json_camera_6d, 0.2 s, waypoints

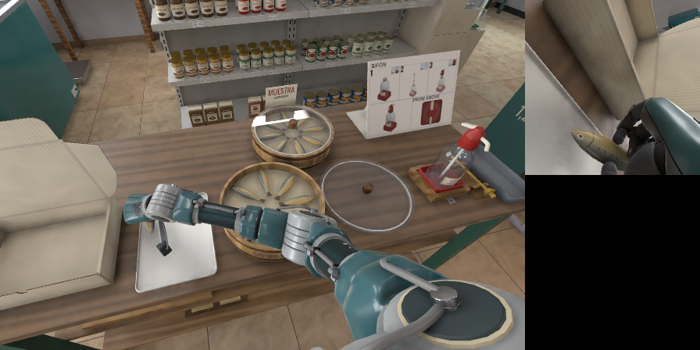R -334 118 754, -8 15 99, -99 10 -10, 12, tips 17 28 106, 17 65 108, 6 44 65, -10 42 57, -22 41 52. Base. Camera 1497, 0 -65 -76
{"arm": {"position": [-0.334, 0.118, 0.754], "rotation": [0.109, 0.984, -0.138, -0.991, 0.096, -0.098], "gripper": 0.012, "thumb": [0.017, 0.028, 0.106], "index": [0.017, 0.065, 0.108], "middle": [0.006, 0.044, 0.065], "ring": [-0.010, 0.042, 0.057], "little": [-0.022, 0.041, 0.052]}, "base": [0.000, 0.000, 0.000]}

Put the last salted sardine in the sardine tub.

{"arm": {"position": [-0.330, 0.092, 0.725], "rotation": [0.006, 0.995, -0.098, -1.000, 0.005, -0.016], "gripper": 0.009, "thumb": [0.017, 0.029, 0.105], "index": [0.018, 0.062, 0.107], "middle": [0.007, 0.045, 0.066], "ring": [-0.010, 0.042, 0.058], "little": [-0.022, 0.041, 0.052]}, "base": [0.000, 0.000, 0.000]}
